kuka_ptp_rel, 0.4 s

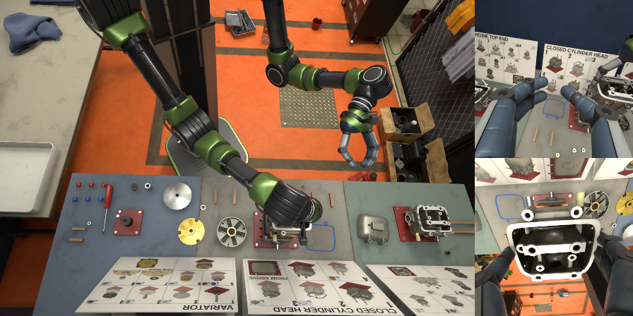R joints -14 42 73 31 -90 141, 686 -2 290, -9 3 -100, -46 -89 1, 111, tips 0 -64 146, 12 65 147, -12 64 147. L joints 19 16 112 71 -96 53, 657 223 386, 85 -33 -41, -37 -93 -1, 18, tips 0 18 146, 12 -17 147, -12 -17 146. Torso joints 712. Base. Camera 740 -253 1080, -34 23 -91, 48 88 4

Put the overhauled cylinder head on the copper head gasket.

R: PTP_REL {A1 -0.02, A2 -1.34, A3 -3.01, A4 -0.17, A5 3.44, A6 -1.59}
R: GRIP(96.4)
L: GRIP(18.0)
